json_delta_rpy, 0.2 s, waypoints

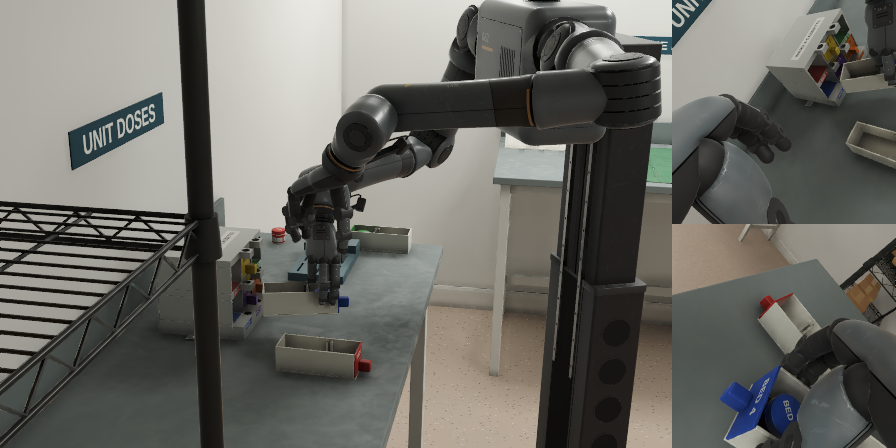R 453 -25 85, 5 -1 -100, 12 99 0, 52, tips 16 11 124, 27 80 124, 6 80 125, -14 42 56. L 523 290 310, 1 1 -100, -58 81 1, 72, tips 17 -2 124, 28 -91 125, 6 -91 124, -13 -40 66. Base. Camera 764 1594 771, -19 -93 -31, -98 20 0

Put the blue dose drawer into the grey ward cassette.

{"right": {"position": {"x": 14.5, "y": 21.3, "z": -3.3}, "rotation": {"roll": -0.1, "pitch": -0.7, "yaw": -6.1}, "grip": 0.39, "thumb": {"thumb_x": 2.8, "thumb_y": 25.0, "thumb_z": -4.0}, "index": {"index_x": -0.9, "index_y": -13.2, "index_z": -1.7}, "middle": {"middle_x": 0.0, "middle_y": -12.5, "middle_z": -2.8}, "ring": {"ring_x": 0.1, "ring_y": 0.0, "ring_z": -0.1}}, "left": {"position": {"x": -0.2, "y": -0.2, "z": 0.1}, "thumb": {"thumb_x": 0.0, "thumb_y": -0.1, "thumb_z": 0.0}, "index": {"index_x": 0.2, "index_y": -0.3, "index_z": 0.0}, "middle": {"middle_x": 0.0, "middle_y": 0.0, "middle_z": -0.1}, "ring": {"ring_x": -0.2, "ring_y": -0.1, "ring_z": -0.3}}}
